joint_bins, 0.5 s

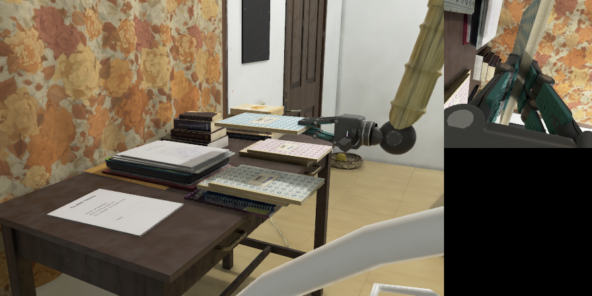R joints 136 5 -5 121 30 77 82, 803 -422 179, 81 -59 1, -1 1 100, 10. Torso joints 502. Base. Camera 1115 668 426, -7 -96 -27, -100 8 -1

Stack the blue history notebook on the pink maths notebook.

136 151 92 152 81 141 150 1 128 128 128 128
